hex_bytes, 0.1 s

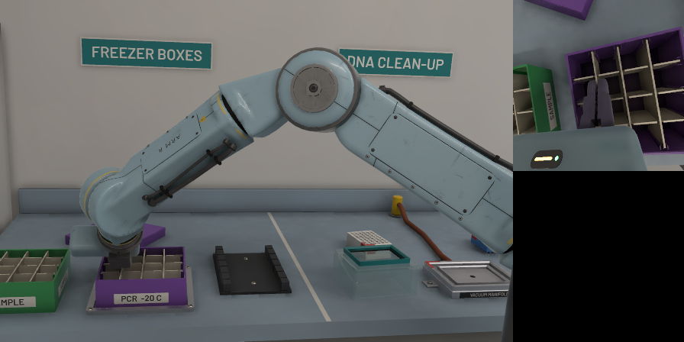R -210 371 885, -10 73 67, 99 1 15, 1. Camera 419, 1 23 97, 100 -4 0

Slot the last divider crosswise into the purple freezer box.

7FD800804800800800D9C
